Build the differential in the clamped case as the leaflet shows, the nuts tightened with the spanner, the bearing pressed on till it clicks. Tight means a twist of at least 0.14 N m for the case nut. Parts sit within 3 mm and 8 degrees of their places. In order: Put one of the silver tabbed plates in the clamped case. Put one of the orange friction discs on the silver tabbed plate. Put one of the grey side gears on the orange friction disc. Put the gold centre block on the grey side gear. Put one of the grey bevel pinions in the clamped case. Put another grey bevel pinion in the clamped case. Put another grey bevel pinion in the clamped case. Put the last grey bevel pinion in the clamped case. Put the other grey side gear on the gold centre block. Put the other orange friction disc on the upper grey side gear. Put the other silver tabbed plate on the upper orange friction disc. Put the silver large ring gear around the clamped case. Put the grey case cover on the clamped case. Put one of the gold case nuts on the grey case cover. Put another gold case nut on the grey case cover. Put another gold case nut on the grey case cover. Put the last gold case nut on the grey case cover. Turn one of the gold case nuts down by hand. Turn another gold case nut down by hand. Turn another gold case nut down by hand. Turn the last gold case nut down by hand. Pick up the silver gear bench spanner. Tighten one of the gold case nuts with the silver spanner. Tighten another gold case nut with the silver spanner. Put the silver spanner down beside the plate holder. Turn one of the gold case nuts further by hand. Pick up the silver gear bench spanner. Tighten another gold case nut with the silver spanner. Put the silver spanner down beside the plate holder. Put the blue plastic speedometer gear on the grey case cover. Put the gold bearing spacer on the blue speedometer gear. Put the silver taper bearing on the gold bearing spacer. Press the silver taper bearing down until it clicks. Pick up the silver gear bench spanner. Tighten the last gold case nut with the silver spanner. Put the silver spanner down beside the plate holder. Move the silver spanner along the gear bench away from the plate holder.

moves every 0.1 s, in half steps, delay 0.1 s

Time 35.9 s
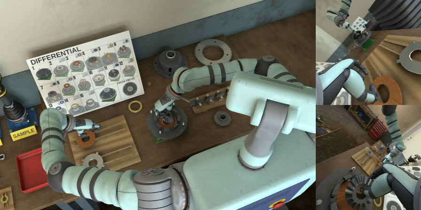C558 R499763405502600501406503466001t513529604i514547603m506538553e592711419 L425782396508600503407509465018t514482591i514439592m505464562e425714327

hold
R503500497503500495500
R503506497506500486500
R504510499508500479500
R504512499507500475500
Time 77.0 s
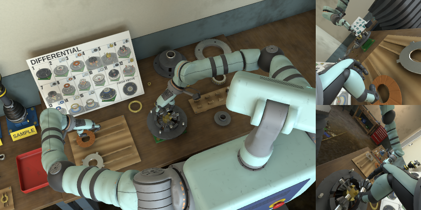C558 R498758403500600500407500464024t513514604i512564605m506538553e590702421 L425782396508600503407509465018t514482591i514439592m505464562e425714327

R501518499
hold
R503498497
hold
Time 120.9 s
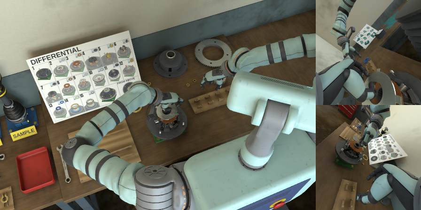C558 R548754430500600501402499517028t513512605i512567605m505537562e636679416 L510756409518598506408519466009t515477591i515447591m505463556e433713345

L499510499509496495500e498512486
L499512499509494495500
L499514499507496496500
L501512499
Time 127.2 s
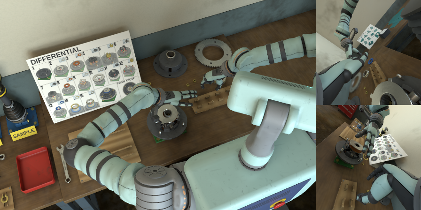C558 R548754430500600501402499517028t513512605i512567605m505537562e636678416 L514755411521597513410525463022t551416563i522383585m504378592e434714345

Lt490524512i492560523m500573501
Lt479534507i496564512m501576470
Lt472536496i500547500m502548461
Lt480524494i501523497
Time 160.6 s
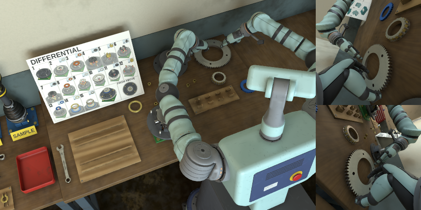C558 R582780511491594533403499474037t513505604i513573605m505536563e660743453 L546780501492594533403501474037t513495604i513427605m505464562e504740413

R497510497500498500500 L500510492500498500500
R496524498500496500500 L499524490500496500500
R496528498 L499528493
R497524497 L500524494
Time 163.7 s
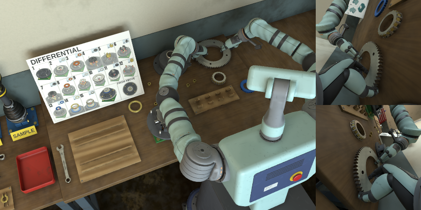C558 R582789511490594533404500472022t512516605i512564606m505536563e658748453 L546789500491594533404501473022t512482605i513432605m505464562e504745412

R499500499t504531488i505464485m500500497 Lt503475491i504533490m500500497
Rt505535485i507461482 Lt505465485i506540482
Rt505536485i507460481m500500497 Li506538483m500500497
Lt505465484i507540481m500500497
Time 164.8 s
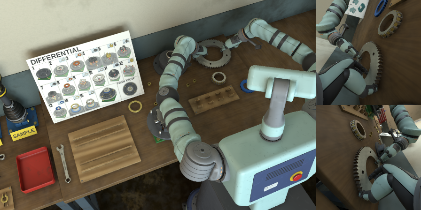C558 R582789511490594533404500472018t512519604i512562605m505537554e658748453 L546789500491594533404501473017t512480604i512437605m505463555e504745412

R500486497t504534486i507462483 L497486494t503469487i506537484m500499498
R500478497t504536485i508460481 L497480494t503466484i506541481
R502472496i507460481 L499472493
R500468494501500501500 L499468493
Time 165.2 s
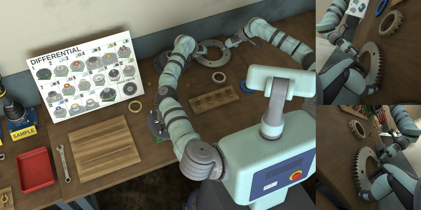C558 R582788511490594532404500472019t513519604i512562605m505538553e658747453 L546788501491594533404501473017t513480604i513437605m505462553e503744412

R500470494 L498470491
L499478493
R502482496
hold
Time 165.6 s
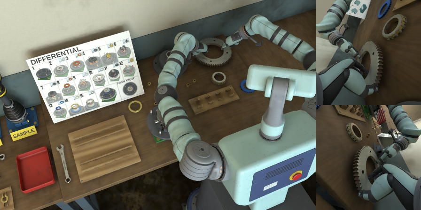C558 R582785511490594532404499472019t513519604i513562605m505538553e659746453 L546784501491594533404501473017t513480604i513436605m505462552e503743412

hold
hold
R500478494 L498480491
R499468493 L498468491
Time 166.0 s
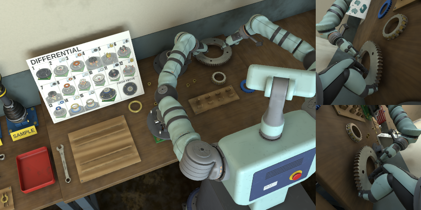C558 R582784511490594532404499472019t513519604i513562605m505538553e659745453 L546784501492594533404501473017t513480604i513436605m505462552e503743412

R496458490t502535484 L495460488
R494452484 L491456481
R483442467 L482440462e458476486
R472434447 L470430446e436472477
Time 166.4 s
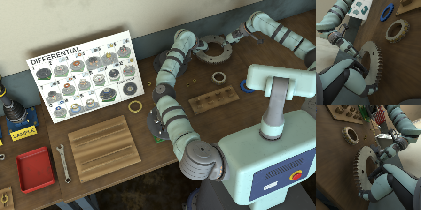C558 R581777509490594532404499472019t513519604i513562605m505538553e660741453 L545777499492594533404501473017t513480604i513436605m505462552e497739411

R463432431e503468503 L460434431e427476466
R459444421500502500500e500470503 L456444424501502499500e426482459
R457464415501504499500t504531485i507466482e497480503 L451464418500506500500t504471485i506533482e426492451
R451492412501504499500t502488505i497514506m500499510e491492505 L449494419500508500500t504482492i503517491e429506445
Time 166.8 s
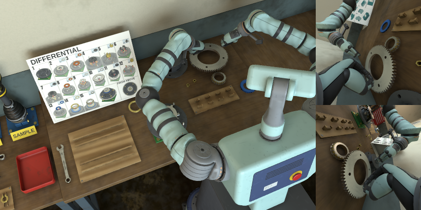C558 R573765494490594534404500474000t510536599i515539599m505538552e661735453 L536765484492593535404502473000t511464599i516459599m505462552e479735401

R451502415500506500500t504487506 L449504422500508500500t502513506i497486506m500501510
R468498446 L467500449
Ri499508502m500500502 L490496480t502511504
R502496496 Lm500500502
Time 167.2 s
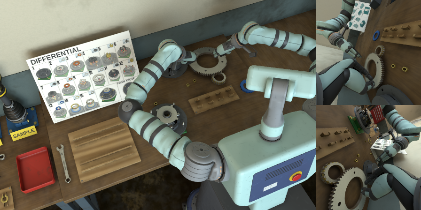C558 R564765480492593535403500477007t512525604i513553605m505536562e660734454 L528765471493593536403502477004t512473604i513448605m506464561e470735392

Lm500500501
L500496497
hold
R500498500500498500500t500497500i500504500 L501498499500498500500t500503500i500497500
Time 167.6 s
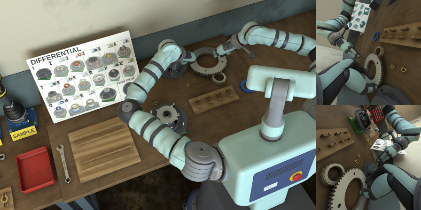C558 R565765480492594534403500477009t513524604i513554605m505536562e660734454 L528765471493594535403501477008t513476605i513446605m506464562e470735392

R502502511500490500500t500491500i500509500 L511500503500490500500t500508500i500491500
R507506529497480500500t500486500i500514500 L522504507497480500500t500514500i500486500
R513512553494466500500t500485500i500515500 L535510515496468501500t500516500i500485500
R516518569494456500500t500489500 L544514519494456500500
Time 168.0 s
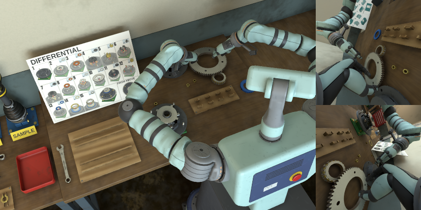C558 R565767485488594532406500466024t513514605i513565605m505536562e657737455 L531767473489594532406501467024t513486605i513435605m506464562e472734395

R514520576496452501500 L550514523494450500500
R514522573496452501500 L548518521494452500500i500498500
R512532562496458501500 L541530519496458501500
R507540544497468500500 L533538513496466501500
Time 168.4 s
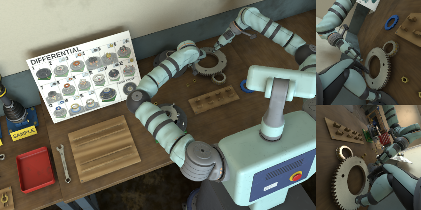C558 R568773501478595520424496435036t513506605i513573605m505536562e641740457 L541772478479595522423498436036t513495605i513427605m506464562e481732403

R503538521499482499500 L519536507499480499500
R501528504501494499500 L507528499500492500500
R501514499 L502514496
hold
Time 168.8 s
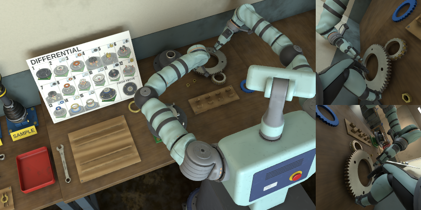C558 R569781506475595516432495427036t513506605i513573605m505536562e633742457 L545780480476596518432497427037t513495605i513427605m506464562e485734405

R500496494501500499500
hold
hold
hold
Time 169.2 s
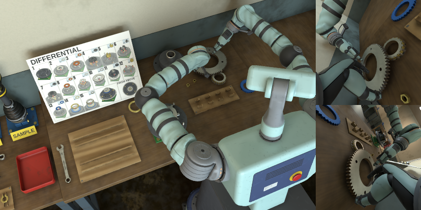C558 R569781506475595517432495427036t513506605i513573605m505536562e633742457 L545780480476596518432497427037t513495605i513427605m506464562e485734405

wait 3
R500508494 L500508500
R500520494 L499520501
R499522496 L497524500
R499518496 L499520499
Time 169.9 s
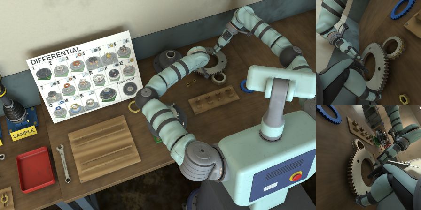C558 R569784506475595517432495426036t513506605i513573605m505536562e633744457 L545783480476596518432497427037t513495605i513427605m506464562e485737405

R500516494 L499516499501500499500
R502514496 L500514497
hold
L500500497
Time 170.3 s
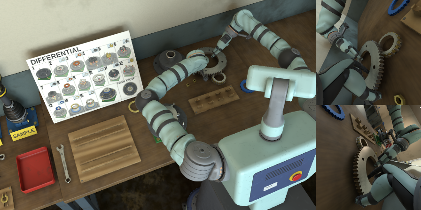C558 R569788506475595517432495427036t513506605i513573605m505536562e633746457 L544787480477596518432497427037t513495605i513427605m506464562e485739405

hold
L500496497
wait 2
R500496494
hold
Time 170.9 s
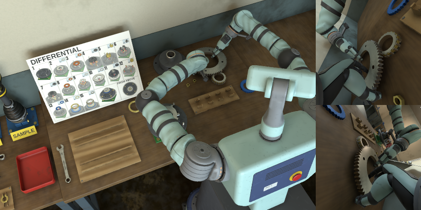C558 R569788506475595517432495427036t513506605i513573605m505536562e633746457 L544787480477596518432497427037t513495605i513427605m506464562e485739405

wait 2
Rt500506500i500494500 Lt500495500i500505500
Rt500512500i500489500 Lt500489500i500511500
Rt500512500i500488500 Lt500488500i500512500
Rt500511500i500488500 Lt500489500i500512500
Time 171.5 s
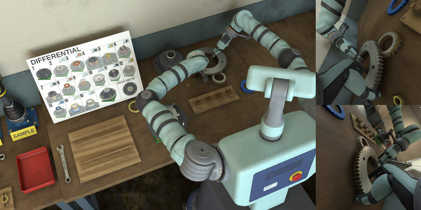C558 R569788506475595517432495427025t513513605i513565605m505536562e633746457 L544787480477596518432497427026t513488605i513434605m506464562e485739405

Rt500502499i500497499 Lt500499499i500504499
Rt501519495i502482494m500500499 Lt501483496i502516495m500500498
Rt504536486i505467485m500500497 Lt503466488i505531486m500500497
R500496494t506544480i507461479 Lt505456481i507539479
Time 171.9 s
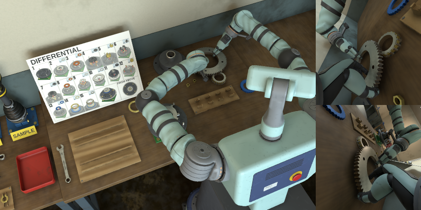C558 R569788506475596517432495427020t512515604i513560605m505536561e633746457 L544787480477596518432497427021t512486604i513441605m506464561e485739405

Rm500500497 Lm500500497
Rt506545478i507459477m500500497 Lt506455478i507540477m500500497
hold
Rm500500497 Lm500500497
hold
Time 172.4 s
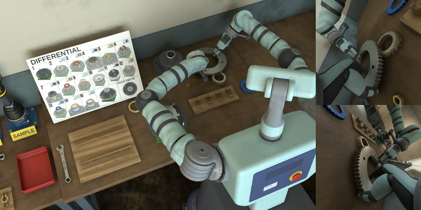C558 R569788506476596517432496427019t513516604i513559605m505536556e633746457 L544787480477596518432497427019t512484604i513441604m506464556e485739405

hold
R500492494m500501498 L501492499t507455478m500500498
R500490494 L503490497
R502486496 L504488499
R503482495501500501500 L506484497503500500500m500499499
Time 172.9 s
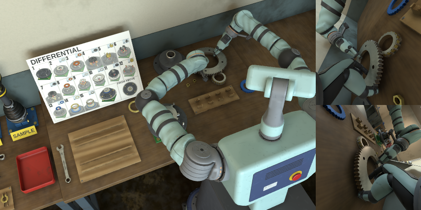C558 R569788506476596517432496427020t513517604i513560605m505537553e633746457 L544787480477596518432497427019t512484604i513441605m506464554e485739405

R503478492505500503500 L504480496505500503500
R503474489508500503500 L505478493507500505500
R503474489507500505500 L505478493507500502500
R502476490507500505500 L503478495507500502500
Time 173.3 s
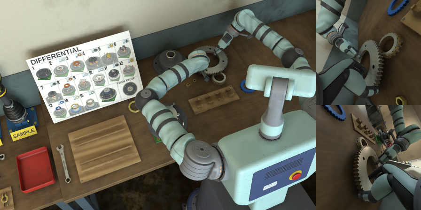C558 R570785506474594521432497426020t513516604i513560605m505537553e638746457 L545785480475594522432499427020t513484604i513441605m506463553e485738405

R500476492505500503500 L503480495508498503500
R500478492505500503500 L503482495
R500480492505500503500 L502484496504500502500
L502486496504500502500
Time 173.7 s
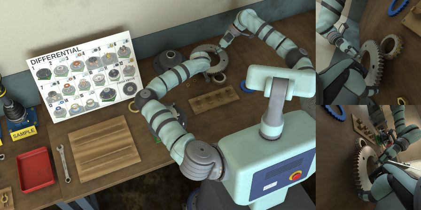C558 R570783505472593525432499426020t513516604i513560605m505537553e641746457 L546783480473593525432500427020t513484604i514441605m506463553e484737404

hold
hold
L500490497
hold
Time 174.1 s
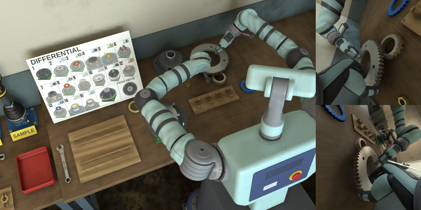C558 R570783505472593525432499426020t513516604i513560605m505537553e641746457 L546783480473593526432501427020t513484604i514441605m506463553e484737404

hold
R499488490 L502488493
R498486486 L501488489
R500484479 L501484480
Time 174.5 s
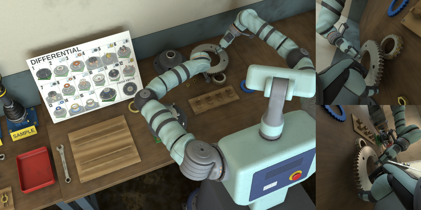C558 R570782505472593525432499426020t513516604i513559605m505537553e642746456 L545782479473593526432501427020t513484604i514441605m506463553e484737404

R499482472 L501482475
R499480463e520494498 L500480467
R500474455 L500478457
R499472448 L498476450
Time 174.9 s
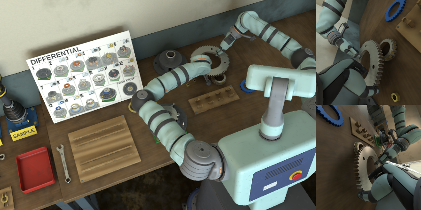C558 R570780498472593525432499426020t513517604i513560605m505537553e649745456 L545780473473593526432501427020t513484604i514441605m506463553e480736402

R496474445500502500500 L496476450500502500500
R495476443500504500500 L493478450500504500500
R493478442499506501500 L490478450500506500500
R492480440499508501500 L486480448500508500500
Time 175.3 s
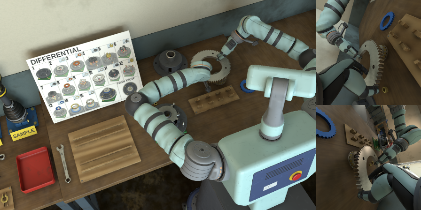C558 R569777487473593526430500429020t513516604i513560605m505537553e656744454 L544777462474593527430501429020t513485605i514441605m506463553e474734397

R491480439499508501500 L484480450500508500500
R491480439500510500500 L481480452500510500500
R489482440500512500500 L480482454500512500500
R489484443499512501500 L483484457500512500500
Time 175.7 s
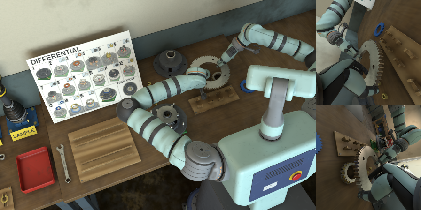C558 R567774475475593529424500434020t513516604i513560605m505537553e661743453 L540775452476593529424501435020t513485605i514441605m506463553e467732389

R490484450499510501500 L484484461500510500500t507455477i507540478
R492484459499508501500 L488486468500508500500
R493486466499506501500 L491488475500506500500
R494488476500504500500 L494488484
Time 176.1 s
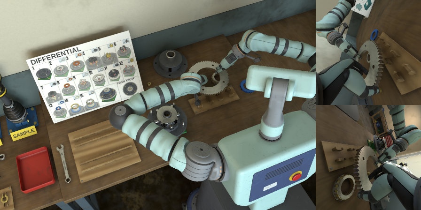C558 R566773466477593530420500440020t513516604i514559605m505537553e663742452 L537774445479593531420501441020t513485604i513441605m506463553e463730383

R497490484 L496488490500502500500
hold
hold
hold
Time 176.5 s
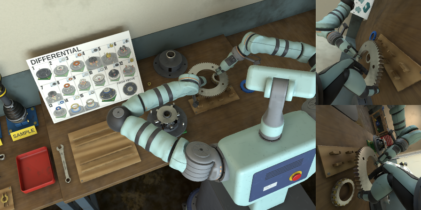C558 R565773465477593530420500440020t513516604i513559605m505537553e663742452 L536774444479593531419501442020t513484604i513441605m506463553e462730382

R500486494 L503486497
R500474494501500501500e497484497 L502476496501498501500e504482499
R500460494e495470491 L502460496503498500500e507468493
R500448494e494462487 L503448497503498500500e509458489
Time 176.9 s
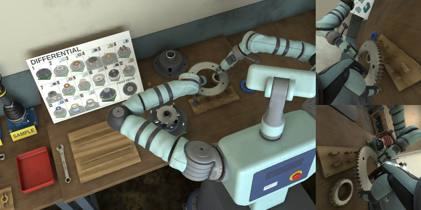C558 R565769465477592531420500440020t513516604i513559605m505537553e663738452 L536770444479592532419501442020t513484604i513441605m506463553e462726381

R502442493e491458487 L504442496e512454489
R500438494e491454487 L503438497e512450489
R500446497e491458487 L501446499e512454489
R499452499e491460487 L500450500e510456491
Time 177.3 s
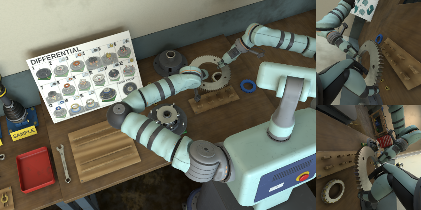C558 R565757464477592531420500440020t513516604i513560605m505537553e662728448 L536758444479592532419501442020t513484604i513441605m506463553e464715378

R499452499e492460488 L501452501e510458491
R500454497e492462488 L501454499e512460492
R500456494e492464488 L503456497e510462493
R502454496e492464488 L503454497e510460493
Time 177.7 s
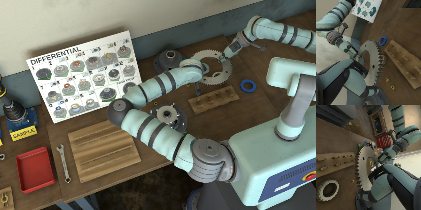C558 R565749464477592531420500440020t513516604i513559605m505537553e661719445 L536750444479592532419501442020t513484604i513441605m506463553e466706375

R500454497e491464490 L501454499e510460493
R500456497e491464490 L501456499e510462493
R499456496e491466490 L501456499e510462493
R499456496e491464490 L501456499e512460495
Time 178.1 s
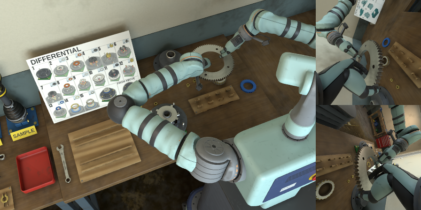C558 R565740464477592531420500440020t513516604i514559605m505537553e660711443 L536741444479592532419501442020t513484604i513441605m506463553e468697373

R500456497e491464490 L501456499e510460496
R500458497e489468491 L501458499e510464496
R500466497e489472491 L501464499e510470496
R500478497e491482492 L503476500e510480499
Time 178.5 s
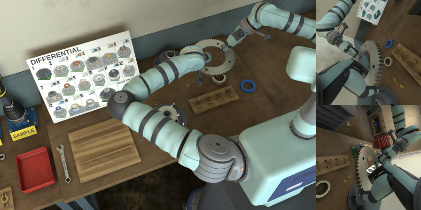C558 R565733465477592531420500440020t513516604i513560605m505537553e659703440 L536734444479592532419501442020t513484604i513441605m506463553e469689371

Re490500495 L501488499499498499500e507494502
hold
hold
hold
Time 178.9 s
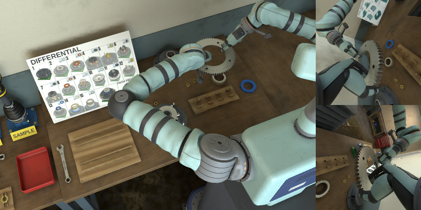C558 R565733465477592531420500440020t513516604i513560605m505537553e658703440 L536734444479593531419501441020t513484604i513441605m506463553e470689371

R500488494499500501500 L503488497
hold
R500492492500500500500 L500492494
R496498490 L499496493
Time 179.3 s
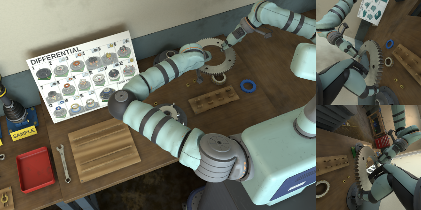C558 R565733465477593530420500441020t513516604i513560605m505537553e658703440 L536734444479593531419501441020t513484604i513441605m506463553e470689371

R492504485 L495502488
R490508480 L491508484
R486514475 L488514478
R483520469 L486520472
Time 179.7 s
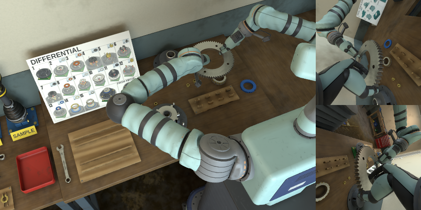C558 R563737462478593530419500441020t513516604i514559605m505537553e657706439 L534738441479593531419501441020t513484604i513441605m506463553e468691367

R482526465 L483526469
R479528465 L482528468
R479530465 L481530466
R479530465 L481530466
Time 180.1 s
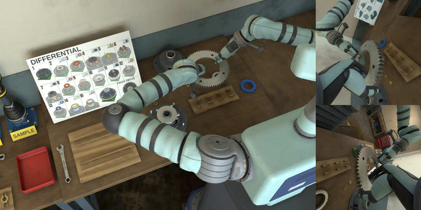C558 R559745455478593530420500441020t513516604i513560605m505537553e655711438 L529746435479593531419502441020t513484604i513441605m506463553e464695361

R478528463 L481528466
R477526462 L479524465
R472522460 L475520463
R470514460 L472516463
